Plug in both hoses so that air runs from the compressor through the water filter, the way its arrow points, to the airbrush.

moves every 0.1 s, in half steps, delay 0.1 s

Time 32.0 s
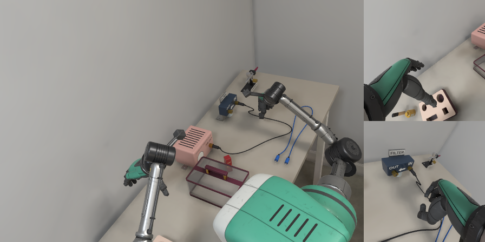C539 R544742537482598502503499600011t518528606i517565608m506543574r490541566l479539559e605748471 L441696418500600499580499441096t515512623i521394624m504394625r487393622l472396602e446691332

R533504436499460498500
R533506436499460498500
R531506436498460499500e505546480
R528506435497460497500e519528476
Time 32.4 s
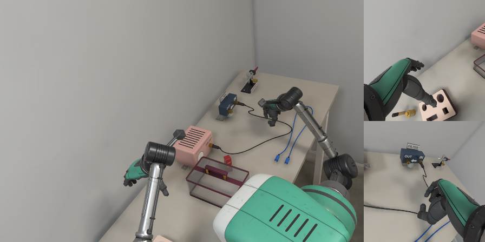C539 R549743524483598497476499597011t518528606i517565608m506543574r490541566l479539559e604762468 L441696418500600499580499441096t515512623i521394624m504394625r487393622l472396602e446691332

R528506435497460497500e528518472
R530504434498460499500e530516471
R531504436498460499500e530512471
R529506437498460499500e530512471
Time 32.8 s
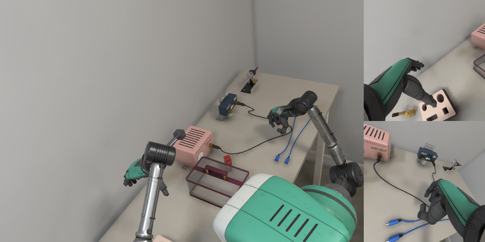C539 R555744511485599492451499587011t518528606i517565608m506543574r490541566l479539559e609766462 L442696418500600499580499441096t515512623i521394624m504394625r487393622l472396602e446691332

R528504435498460499500e531508469
R528506435498460499500e531508467
R528508435498460499500e532506465
R524522448498468499500e534510458
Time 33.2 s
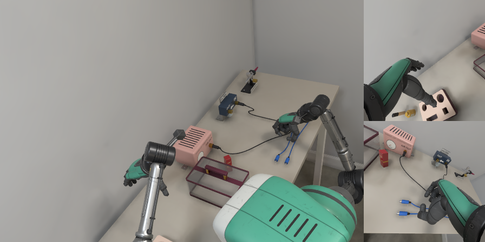C539 R561745498488599488429500571011t518528606i517565608m506543574r490541566l479539559e615768455 L442695418500600500580500441096t515512623i521394624m504394625r487393622l472396602e446691332

R514542467498480501500e536516449
R505550488e532514448
R501540498e525508460
R502522499e515502477
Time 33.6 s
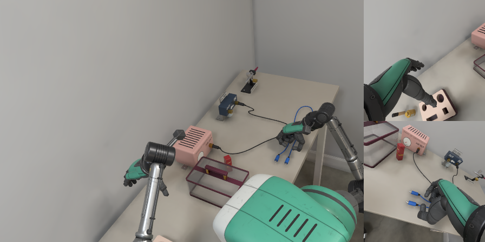C539 R562753494489598487423500564011t518528606i517565608m506543574r490541566l479539559e621771446 L442695418500600500580500441096t515512623i521394624m504394625r487393622l472396602e446691332

Re506500490
hold
hold
hold
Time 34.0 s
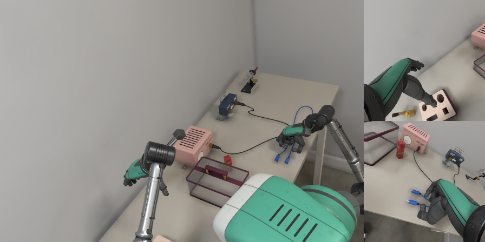C539 R563754493489598487423500564011t518528606i517565608m506543574r490541566l479539559e622771445 L442696418500600499580499441096t515512623i521394624m504394625r487393622l472396602e446691332

hold
R500500500
hold
hold
R498518499500498500500e510502483
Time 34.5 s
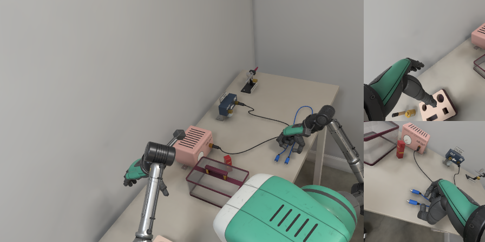C539 R563755493489598487423500564011t518528606i517565608m506543574r490541566l479539559e622771445 L442696418500600499580499441096t515512623i521394624m504394625r487393622l472396602e446691332

R497540497e520504466
R499554496e518512458
R499554498
R500540500
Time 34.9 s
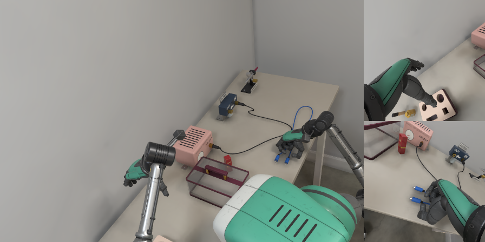C539 R562764493489598486423500564011t518528606i517565608m506543574r490541566l479539559e624773438 L441696418500600499580499441096t515512623i521394624m504394625r487393622l472396602e446691332

R502526499
hold
R500506500
R500506500499500498500t500500501i500499500
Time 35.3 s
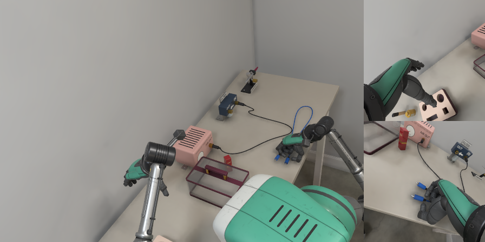C539 R562766493489598487423500564010t517529606i517566608m506543574r490541566l479539559e624775436 L442696418500600500580500441096t515512623i521394624m504394625r487393622l472396602e446691332

hold
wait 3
Rt500504501i501495500
R500504500
R500502500
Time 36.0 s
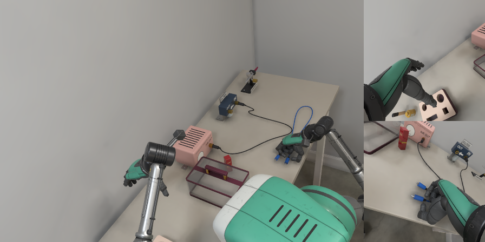C539 R562766493489599487423500564009t518530606i518564608m506543574r490541566l479539559e624774436 L442696418500600500580500441096t515512623i521394624m504394625r487393622l472396602e446691332

Rt500503500i500495500
R500502500i500495500
R500500500t500502500i500495500
Rt500502500i501495500
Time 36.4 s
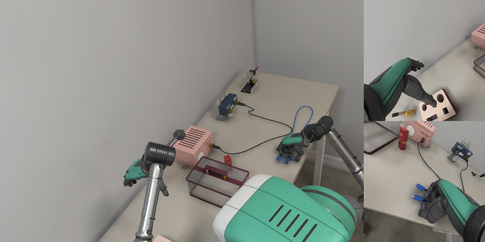C539 R562766493489599487423500564003t518534606i518560608m506543574r490541566l479539559e624774436 L441696418500600500580499441096t515512623i521394624m504394625r487393622l472396602e446691332

Rt500503500i501494500
R502502499t500503500i501494499
Rt500503500i500494499
Rt500498500i500499499
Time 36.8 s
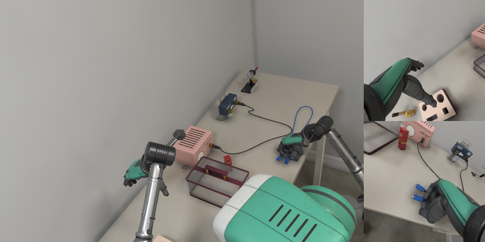C539 R562766493489599487423500564000t518536607i519556609m506543574r490541566l479539559e624774436 L441696418500600500580500441096t515512623i521394624m504394625r487393622l472396602e446691332

Rt501502498i501496497r500500499
R502500499t501506496i502492495m500500497r500500497l500500498
Rt501509495i502490495
Rm501500497r500500497l501500497
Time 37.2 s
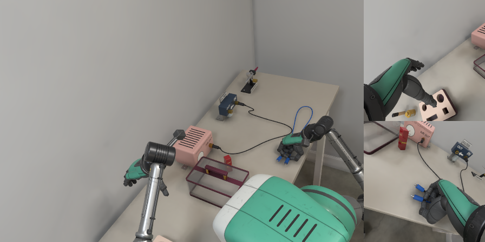C539 R562766493489599487423500564000t518537605i520554607m506543572r490541564l479539558e624774436 L442696418500600499580499441096t515512623i521394624m504394625r487393622l472396602e446691332

Rm501500497r500500497
Rt501508496m500500497l501501497
Ri499492495m500500497r500500497
Rm500500497l500500498
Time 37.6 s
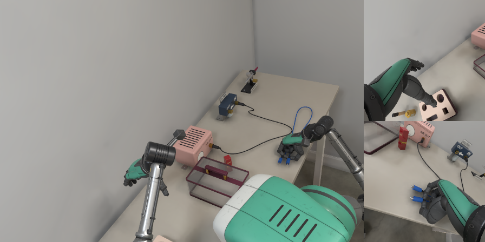C539 R562766493489599487423500564000t518537605i521553607m506543568r490540561l479540555e624774436 L442696418500600499580499441096t515512623i521394624m504394625r487393622l472396602e446691332

Rm500500497r500501497l500500498
R500498500t501509496i502491495m500500497l500500498
R499484502t501510495r500501497
R497466505500504500500i502490494m500501498l500501498
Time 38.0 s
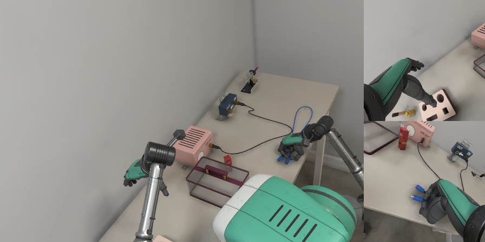C539 R562766493489599487423500564000t517537605i519553607m506543565r490541558l479540553e624774437 L442696418500600499580499441096t515512623i521394624m504394625r487393622l472396602e446691332

R490460515500516500500r499501498
R482468527501528502500
R475474540501536502500
R474478542501538502500
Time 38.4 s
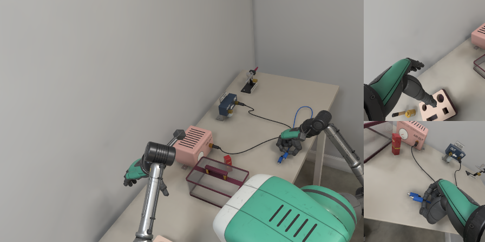C539 R560759497487598488432500573000t517537605i520553607m506544563r490542556l479541551e624769443 L442696418500600500580500441096t515512623i521394624m504394625r487393622l472396602e446691332

R474480542501538502500
R474482542501538502500
R474484542500540500500
R472484543500540500500
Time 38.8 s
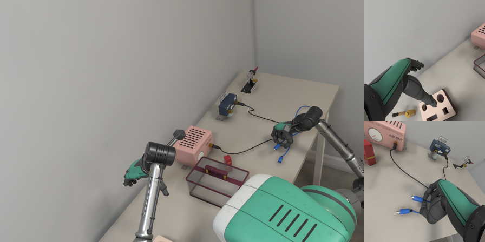C539 R554755506484598492454500589000t517537605i520553607m506544563r490542556l478541551e623763450 L442696418500600499580500441096t515512623i521394624m504394625r487393622l472396602e446691332

R472486543501540502500
R472488545502538501500
R472492545502538501500
R472492545501538502500
